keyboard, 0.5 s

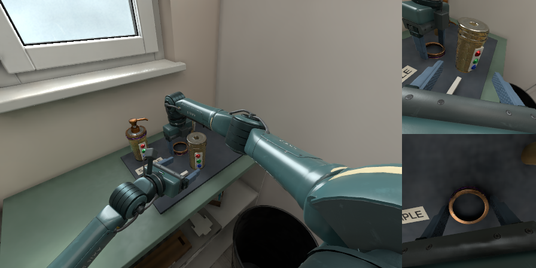R -88 476 565, 1 100 1, 74 -1 68, 79. L -58 413 392, 49 34 80, 85 0 -52, 95. Base. Head -31 36. Camera 500, 0 59 81, 100 0 0

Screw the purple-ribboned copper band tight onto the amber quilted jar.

R> f1 x12
